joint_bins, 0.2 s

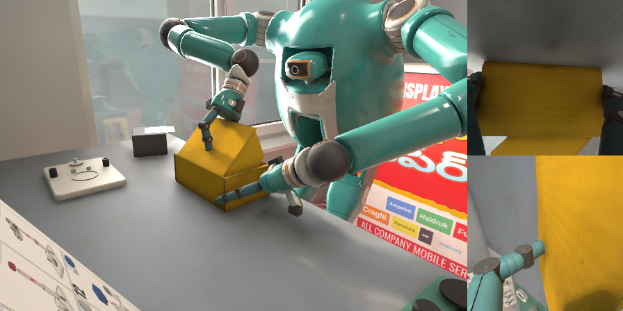R joints 99 41 -88 118 -136 79 105, 492 -11 114, 56 9 -82, -82 -1 -57, 0, tips 0 -7 138, 12 8 142, -12 9 142. L joints 64 61 -71 91 -41 39 0, 468 89 33, 0 -85 -53, 100 -1 1, 126, tips 0 76 144, 12 -79 143, -12 -83 141. Torso joints 437. Base. Camera 941 559 344, -64 -70 -32, -74 68 0

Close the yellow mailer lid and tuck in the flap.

127 127 126 129 119 130 131 0 128 128 129 128 127 128 128 127 128 128 128 128 127 128 128 128 252 128 128 128 128 128 128 128 128 128 128 128 128 128
